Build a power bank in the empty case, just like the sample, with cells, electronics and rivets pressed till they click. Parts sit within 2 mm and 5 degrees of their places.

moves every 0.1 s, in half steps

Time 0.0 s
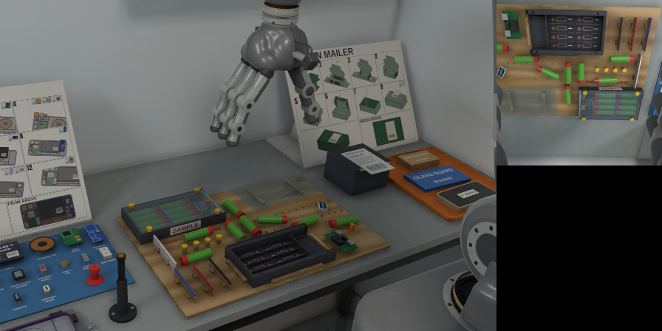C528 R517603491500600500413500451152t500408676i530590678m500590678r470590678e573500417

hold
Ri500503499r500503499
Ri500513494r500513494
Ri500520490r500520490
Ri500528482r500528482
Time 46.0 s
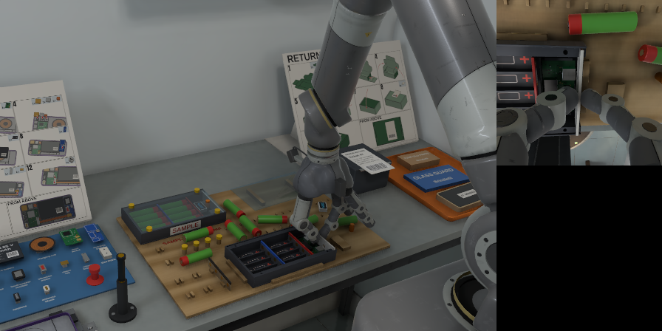C528 R548666499510599504585489551001t500487676i530602674m500511678r470608671e549517439

Rt500496500m500504500
Ri500503498r500502499
Rt500497500i500512492m500503500r500509493
Ri500513491r500512491
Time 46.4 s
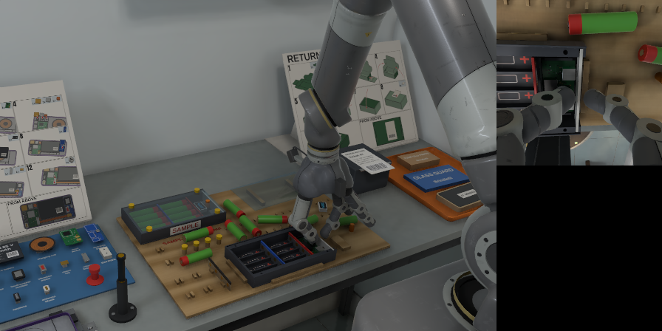C528 R548666499510599504585489551009t500483676i530604672m500515678r470610669e549517439

Ri500514490
R500496500i500513490r500508494
R500486500i500511492r500505496
R500478500i500507494r500505495
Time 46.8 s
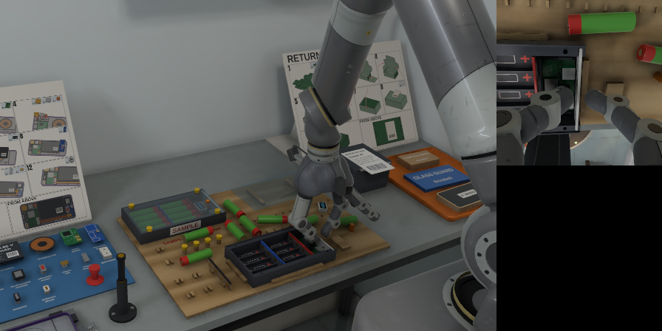C528 R548665499510599505585489551011t500482676i530619662m500516678r470619662e549516438

R500478500r500505495
R500482500
R500490500i500501499
R500494500
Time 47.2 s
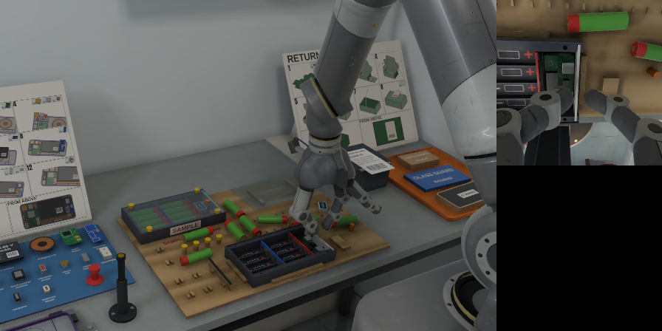C528 R548661499510599505585489551011t500482676i530624657m500516678r470620661e550514436

hold
hold
hold
R493496495500486500500t500499500m500501500
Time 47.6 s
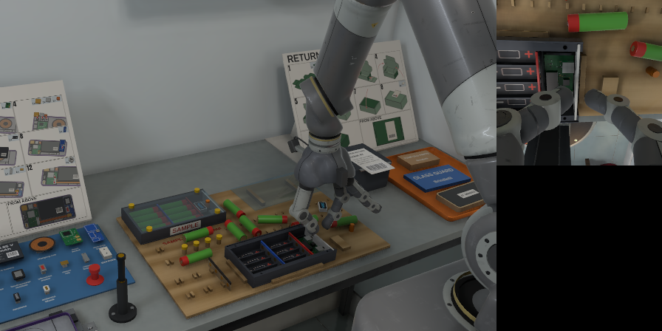C528 R548660499510599505584489553011t500482676i530624657m500516678r470620661e550514436

R485490490500470500500
R475488480502450499500
R466492471502430499500
R456494467502418499500
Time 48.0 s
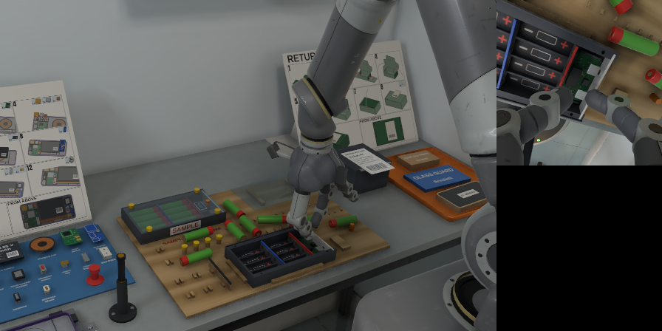C528 R541658494507599510553488584012t500481676i530624657m500517678r470620661e553511432

R455494465500414500500
R455494465500412500500
R456496467501412502500
R456498467501414502500
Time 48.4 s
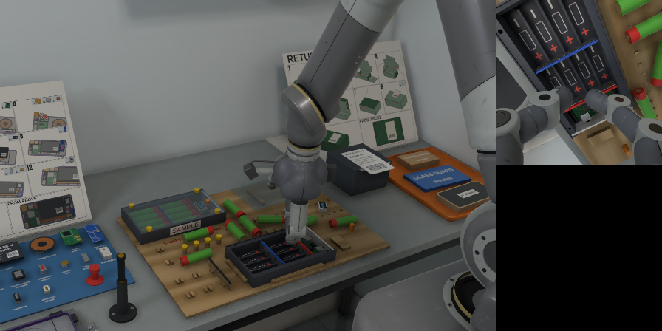C528 R531657487499599513488487598012t500481676i530624657m500517678r470620661e559508429

R455498468501414502500
R455500468501412502500
R456500467501412502500
R456500467500412500500
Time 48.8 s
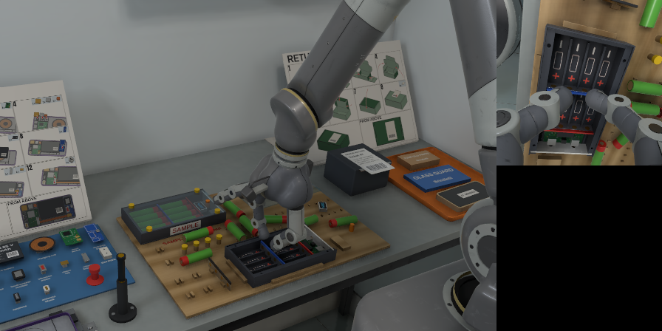C528 R520657479491599511428486568012t500481676i530624657m500517678r470620661e564507431

R455500468498414501500
R453502469499414503500
R455502468499412503500
R455504468498412501500
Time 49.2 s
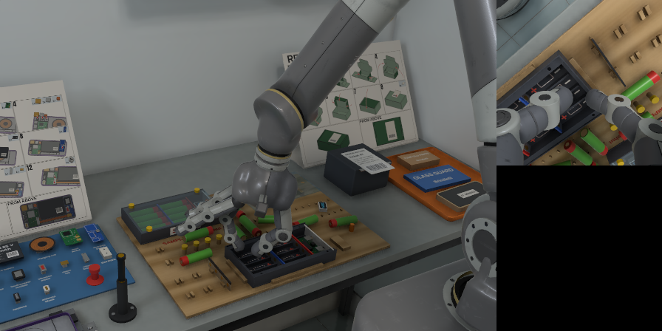C528 R510657472486599502401486507012t500481676i530624657m500517678r470620661e568509437

R456506470498414501500
R459506475497424504500
R467506477497438504500
R478506485498458501500
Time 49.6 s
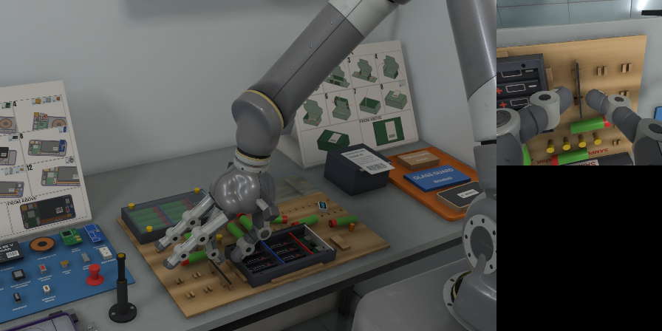C528 R502659466486599493412484455012t500481676i530624657m500517678r470620661e569513446

R488506491500478500500
R494506497500490500500
R499506498
hold
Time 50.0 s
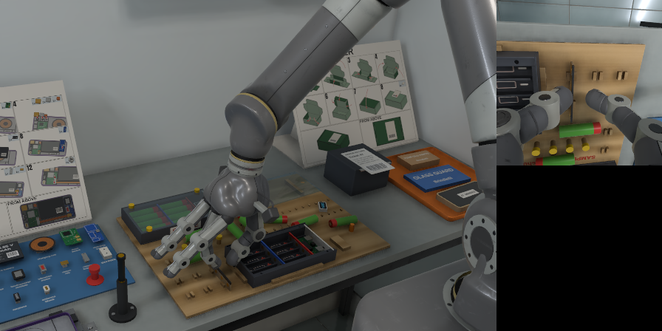C528 R501660466487599492416485449012t500481676i530624657m500517678r470620661e568515448

hold
hold
R499512498
R501524497
R500530500
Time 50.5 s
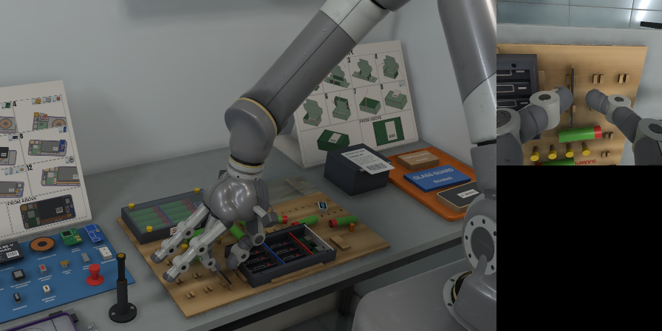C528 R500663465487599492415485449012t500481676i530624657m500517678r470620661e567517449

R502532499
R500524500
R500514500
R500506500
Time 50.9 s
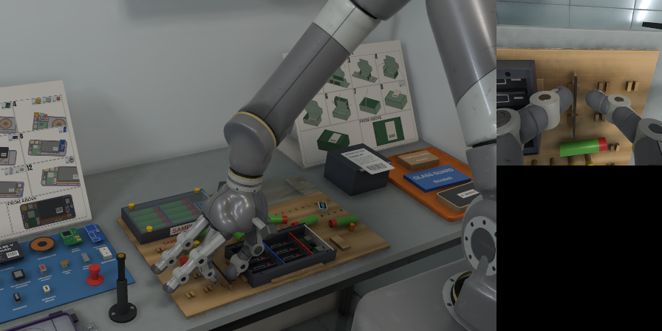C528 R501668465487599492415485449012t500481676i530624657m500517678r470620661e564519452

hold
hold
hold
R503500501t500504500m500496500
R504500503
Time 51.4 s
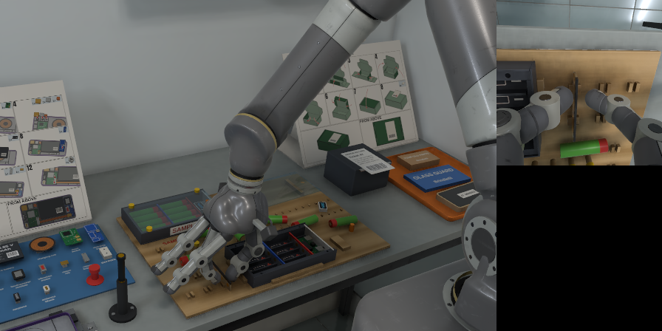C528 R501668465487599492415485449010t500482676i530624657m500515678r470620661e564519452

Rt500504500m500496500
Rt500504500m500495500
Rt500504500
Rt500504500m500495500
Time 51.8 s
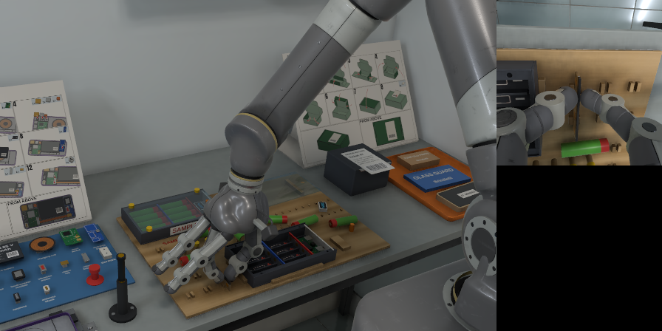C528 R501668465487599492415485449001t500486676i530624657m500511678r470620661e564519452

Rt500504500m500496500
Rt500502499i500500501m500496498r500505496
R500498500t500504498i500495504m500492496r500502499
R500486500t500505497i500493506m500490495r500496503
R504472503498500501500i500492506m500491496r500492506
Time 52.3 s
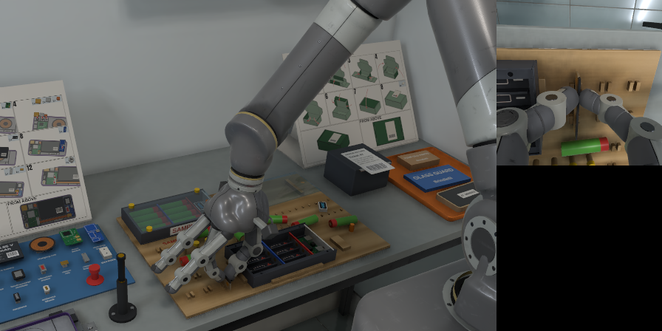C528 R501667466487599492415485449000t500487676i530620660m500509678r470620661e565519451

R524464514492500507500t500507497i500492506m500490496r500492506e550486499
R544462526485500511500i500492506r500492506e570488507
R550472532484502512500i500492505r500492505
R542488529485502511500t500506498i500492505r500492505
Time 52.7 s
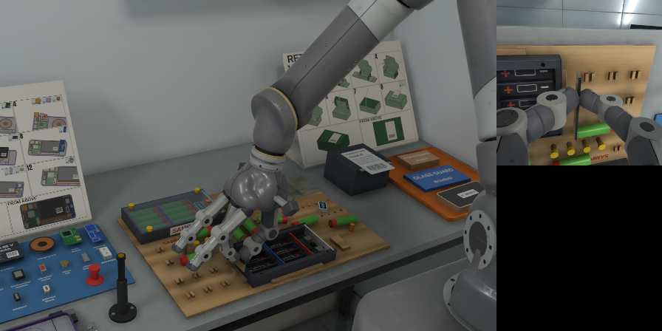C528 R509659470480597484416475451000t500488675i530611667m500509678r470610668e578516452

R529500518488500507500i500492505r500493504
R517504509493500504500i500492505r500492504
R506504503i500492505r500493504
R501504502i500491504m500491496r500494503
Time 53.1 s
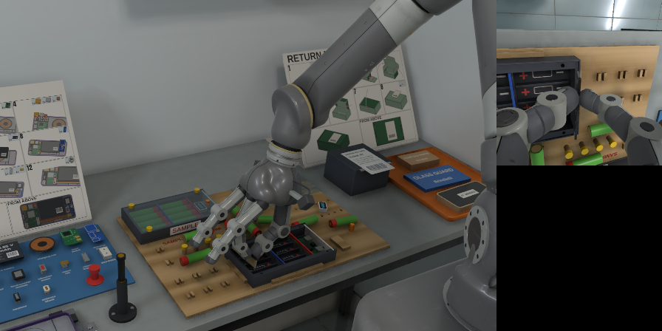C528 R513660472477595479417469453000t500488676i530603672m500509678r470602673e585519456

Ri500493503r500495502
hold
Rr500497501
hold
R500502500
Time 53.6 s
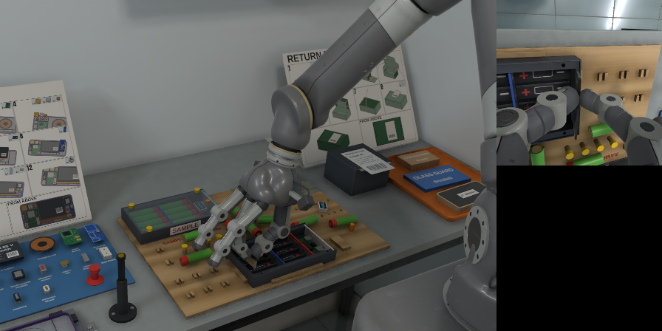C528 R513660473477595479417469453000t500488676i530595676m500509678r470595676e585519456

R503508501505500504500
R503514501507500508500
R501510502506500506500
R499504503
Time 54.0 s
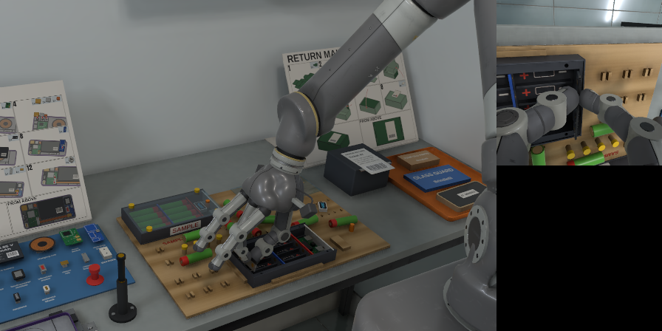C528 R513662473473595482418468452000t500488676i530595676m500509678r470595676e586520457

R498504501504500503500
R499508498506500503500
R499508498501500502500
R497508499496500497500
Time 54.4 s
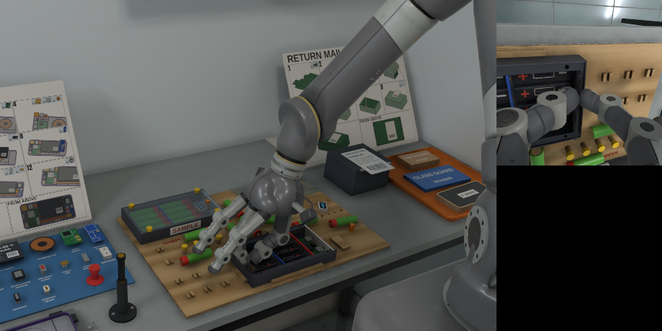C528 R512664473472595483419468451000t500488676i530595676m500509678r470595676e586520457

R497506499495500496500
R497504499495500496500
R500504500
hold
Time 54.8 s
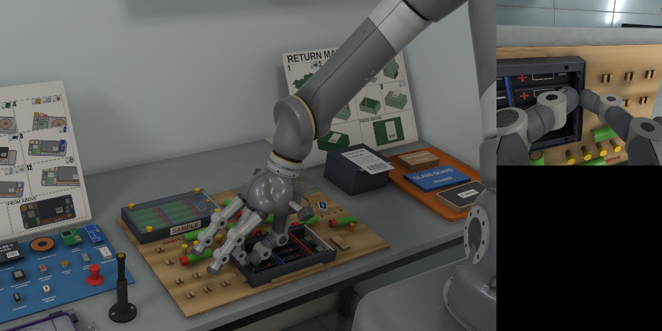C528 R512664473474595481418468452000t500488676i530595676m500509677r470595676e585521459

hold
R500502500t500505498m500493498
Rt500502499m500498499
R500500500t500499500m500501500
R500498500t500498500m500502500
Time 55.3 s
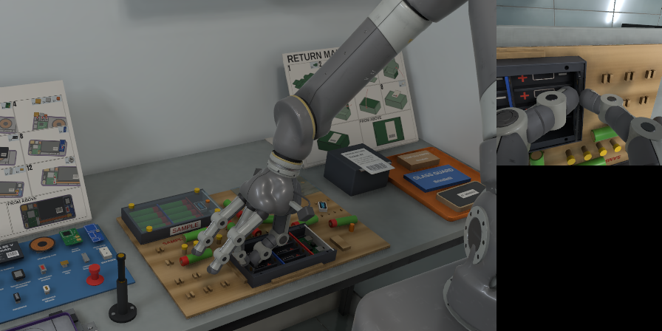C528 R512664473474595481418468452000t500487676i530595676m500510678r470595676e585521459

R500490500t500496500m500503500
R502484499t500495500m500504500
R502484499i500514493m500505500r500514493
R500488500t500497500i500517491r500520489
